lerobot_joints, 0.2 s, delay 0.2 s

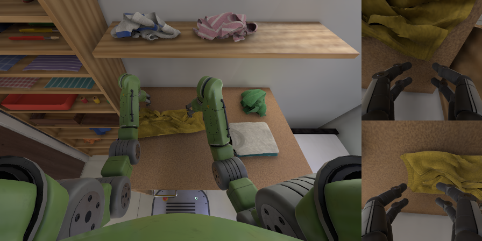R joints -14 -12 64 75 125 140 38, 529 -90 919, 29 6 -96, -19 98 0, 60, tips 18 -38 146, 18 38 147, -18 38 146, -18 -38 146. L joints 4 13 37 62 36 -113 -50, 652 246 850, 34 5 -94, -13 99 0, 41, tips 18 28 146, 18 -28 147, -18 -29 147, -18 29 147. Torso joints 662. Base. Head 0 57. Camera 103 0 1495, 54 0 -84, 0 -100 0
{"right_j1.pos": -14.0, "right_j2.pos": -12.5, "right_j3.pos": 63.8, "right_j4.pos": 75.2, "right_j5.pos": 124.7, "right_j6.pos": 140.5, "right_j7.pos": 38.2, "right_grip.pos": 47, "right_thumb_x.pos": 18.2, "right_thumb_y.pos": -37.6, "right_thumb_z.pos": 146.4, "right_index_x.pos": 18.4, "right_index_y.pos": 37.9, "right_index_z.pos": 146.5, "right_middle_x.pos": -18.4, "right_middle_y.pos": 37.8, "right_middle_z.pos": 146.4, "right_ring_x.pos": -18.4, "right_ring_y.pos": -38.0, "right_ring_z.pos": 146.3, "left_j1.pos": 4.3, "left_j2.pos": 12.9, "left_j3.pos": 37.2, "left_j4.pos": 62.4, "left_j5.pos": 35.7, "left_j6.pos": -112.8, "left_j7.pos": -50.3, "left_grip.pos": 32, "left_thumb_x.pos": 18.3, "left_thumb_y.pos": 28.3, "left_thumb_z.pos": 146.3, "left_index_x.pos": 18.4, "left_index_y.pos": -28.4, "left_index_z.pos": 146.6, "left_middle_x.pos": -18.4, "left_middle_y.pos": -28.6, "left_middle_z.pos": 146.8, "left_ring_x.pos": -18.4, "left_ring_y.pos": 28.5, "left_ring_z.pos": 146.8, "t1.pos": 662.2, "forward.pos": 0.0, "left.pos": 0.0, "turn_left.pos": 0.0, "pan.pos": 0.0, "tilt.pos": 57.3}

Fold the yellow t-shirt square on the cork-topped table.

{"right_j1.pos": -14.0, "right_j2.pos": -12.5, "right_j3.pos": 63.8, "right_j4.pos": 75.1, "right_j5.pos": 124.7, "right_j6.pos": 140.4, "right_j7.pos": 38.2, "right_grip.pos": 47, "right_thumb_x.pos": 18.2, "right_thumb_y.pos": -37.3, "right_thumb_z.pos": 146.5, "right_index_x.pos": 18.4, "right_index_y.pos": 37.9, "right_index_z.pos": 146.5, "right_middle_x.pos": -18.4, "right_middle_y.pos": 37.5, "right_middle_z.pos": 146.5, "right_ring_x.pos": -18.4, "right_ring_y.pos": -37.7, "right_ring_z.pos": 146.4, "left_j1.pos": 3.9, "left_j2.pos": 10.6, "left_j3.pos": 38.1, "left_j4.pos": 64.0, "left_j5.pos": 35.9, "left_j6.pos": -113.4, "left_j7.pos": -49.7, "left_grip.pos": 39, "left_thumb_x.pos": 18.3, "left_thumb_y.pos": 32.9, "left_thumb_z.pos": 146.3, "left_index_x.pos": 18.4, "left_index_y.pos": -33.0, "left_index_z.pos": 146.6, "left_middle_x.pos": -18.4, "left_middle_y.pos": -33.1, "left_middle_z.pos": 146.8, "left_ring_x.pos": -18.4, "left_ring_y.pos": 33.0, "left_ring_z.pos": 146.8, "t1.pos": 662.2, "forward.pos": 0.0, "left.pos": 0.0, "turn_left.pos": 0.0, "pan.pos": 0.0, "tilt.pos": 57.3}
